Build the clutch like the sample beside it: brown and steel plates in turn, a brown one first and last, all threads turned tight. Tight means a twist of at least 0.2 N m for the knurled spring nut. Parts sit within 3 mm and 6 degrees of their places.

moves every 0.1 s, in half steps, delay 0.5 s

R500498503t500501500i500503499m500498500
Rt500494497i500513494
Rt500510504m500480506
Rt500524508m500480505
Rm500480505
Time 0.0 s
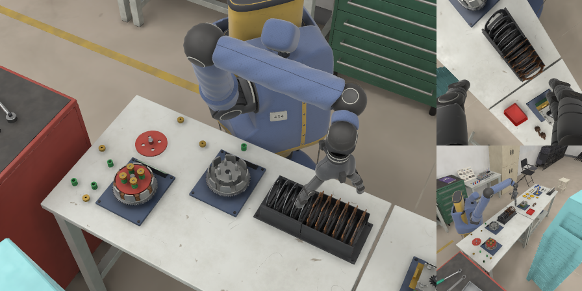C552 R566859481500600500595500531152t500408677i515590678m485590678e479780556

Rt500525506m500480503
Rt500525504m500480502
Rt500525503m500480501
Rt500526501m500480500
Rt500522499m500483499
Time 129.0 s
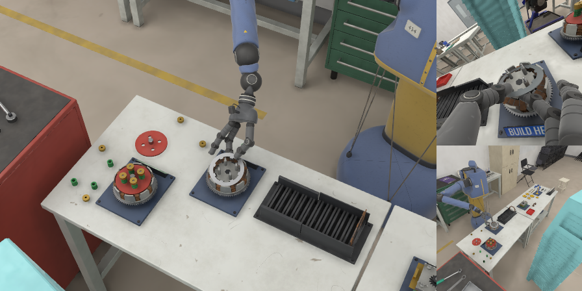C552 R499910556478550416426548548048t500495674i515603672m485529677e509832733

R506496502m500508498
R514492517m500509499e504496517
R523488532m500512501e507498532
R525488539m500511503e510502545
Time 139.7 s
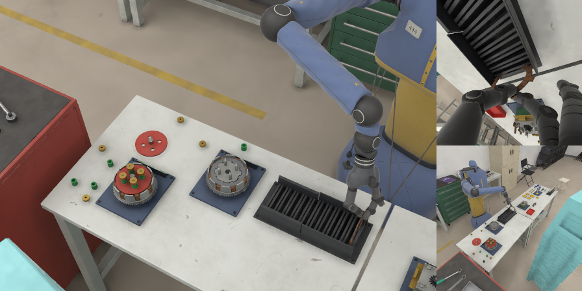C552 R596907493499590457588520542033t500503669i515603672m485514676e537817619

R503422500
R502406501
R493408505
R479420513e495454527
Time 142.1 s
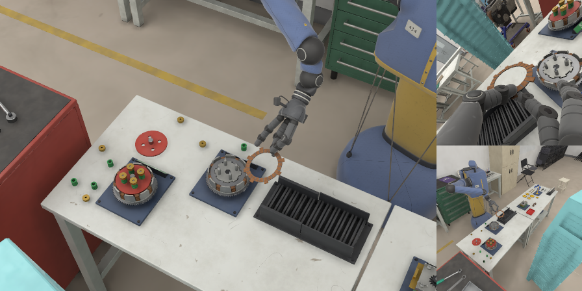C552 R529884541451551429463561570032t500503669i515603672m485514676e514797686

R438532537e501546571
R460530524e501534543
R481518510e501520521
R495506503
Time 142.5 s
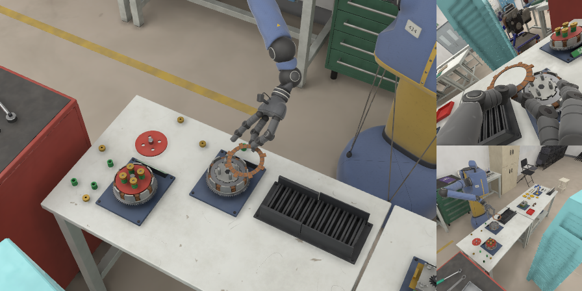C552 R512890551452542423443552564032t500503669i515603672m485514676e509811712

hold
hold
R503508497513496497500
R501522493524494494500
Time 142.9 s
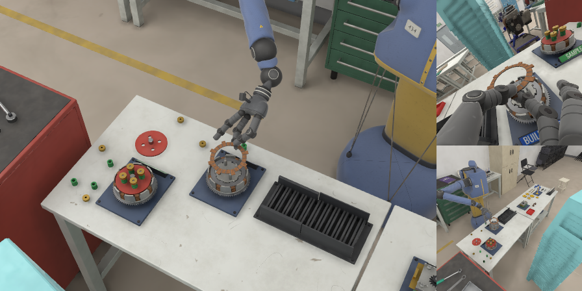C552 R500897559453540422441552562032t500504669i515603672m485514676e509820727

R499528492524496494500
R501534496515498494500
R503538500507500498500
R502536501e496512486
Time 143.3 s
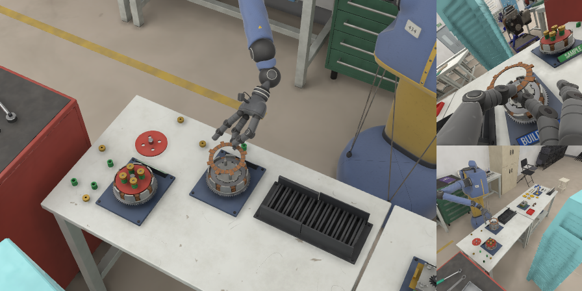C552 R499898559453541422441551562032t500504669i515603672m485514676e509820728

R503520500e498504493
Re498506499
hold
hold
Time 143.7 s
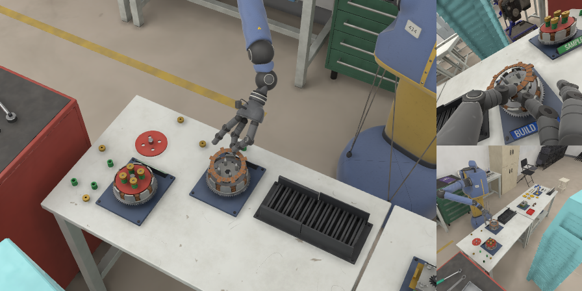C552 R499906558458553427441545567032t500504669i515603672m485514676e509816722

Rt500491505m500508499
Rt500485508
Rt500479510m500508498
Rt500487506m500509499
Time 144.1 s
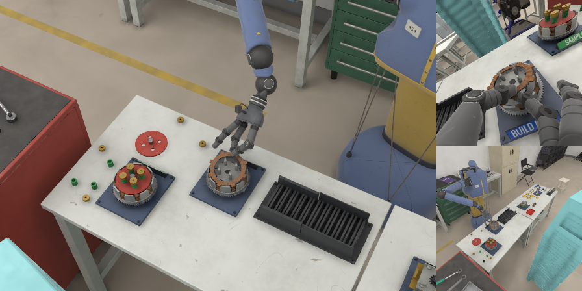C552 R499910558457554427441545567032t500504669i515603672m485514676e508818720

Rt500502499m500505501
Rt500510496m500501502
Rt500510495m500498501
hold
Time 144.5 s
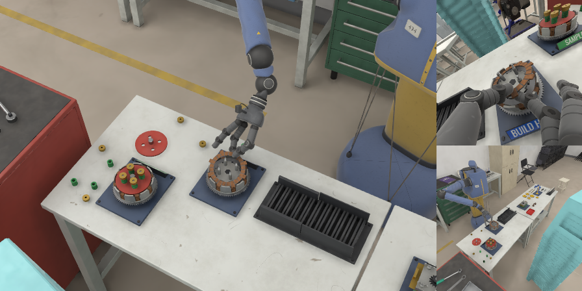C552 R499910558457554427441545567046t500493675i515603672m485520675e508818720

hold
hold
Rt500501500
R508494509
